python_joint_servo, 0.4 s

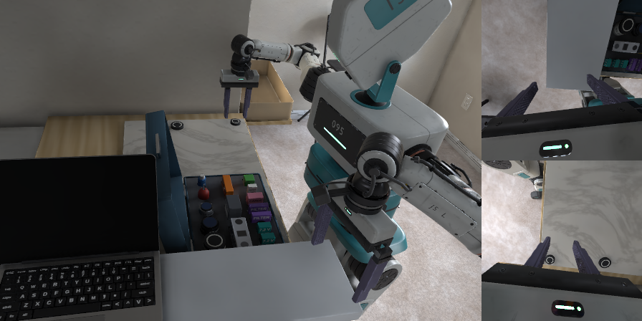R joints 107 121 -91 132 -87 105 -65, 203 -476 989, 1 1 -100, 97 -22 0, 58. L joints 128 68 -96 113 116 -111 50, 350 320 1147, 0 0 -100, 0 -100 0, 128. Torso joints 382. Base. Camera 770 664 1749, -38 -70 -61, -91 40 10
right.servo_j([1.864, 2.108, -1.590, 2.306, -1.516, 1.836, -1.137])
right.gripper.move(0.058)
left.servo_j([2.243, 1.181, -1.672, 1.979, 2.030, -1.938, 0.872])
left.gripper.move(0.128)
torso.move(0.382)
base.move(0.000, 0.000, 0.000)

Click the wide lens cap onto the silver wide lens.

right.servo_j([1.664, 2.263, -1.559, 2.106, -1.579, 1.671, -1.503])
left.servo_j([2.242, 1.181, -1.673, 1.980, 2.029, -1.937, 0.872])
